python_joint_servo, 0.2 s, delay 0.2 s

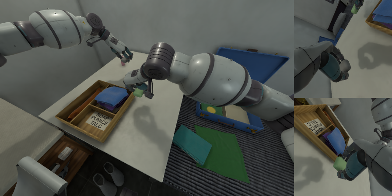R joints 108 19 -77 120 57 -70 4, 573 213 132, 36 -1 -93, 2 100 0, 45, tips 21 24 153, 30 89 155, 5 89 155. L joints 131 67 -100 82 -50 59 82, 821 439 150, 45 -2 -89, 5 100 0, 40, tips 22 -26 153, 30 -86 155, 6 -87 154. Torso joints 333. Base. Head 22 49. Camera 237 29 500, 61 25 -75, 37 -93 0
right.servo_j([1.893, 0.326, -1.339, 2.095, 0.995, -1.219, 0.068])
right.gripper.move(0.045)
right.move_thumb(0.021, 0.024, 0.153)
right.move_index(0.030, 0.089, 0.155)
right.move_middle(0.005, 0.089, 0.155)
left.servo_j([2.286, 1.166, -1.749, 1.433, -0.873, 1.026, 1.426])
left.gripper.move(0.040)
left.move_thumb(0.022, -0.026, 0.153)
left.move_index(0.030, -0.086, 0.155)
left.move_middle(0.006, -0.087, 0.154)
torso.move(0.333)
base.move(0.000, 0.000, 0.000)
head.move(0.383, 0.849)

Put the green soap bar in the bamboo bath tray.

right.servo_j([1.885, 0.221, -1.375, 2.202, 0.896, -1.329, 0.254])
right.gripper.move(0.030)
right.move_thumb(0.023, 0.043, 0.150)
right.move_index(0.030, 0.076, 0.152)
right.move_middle(0.006, 0.082, 0.153)
left.servo_j([2.283, 1.236, -1.728, 1.486, -0.852, 1.101, 1.347])
left.gripper.move(0.025)
left.move_thumb(0.023, -0.041, 0.150)
left.move_index(0.030, -0.077, 0.153)
left.move_middle(0.006, -0.082, 0.153)
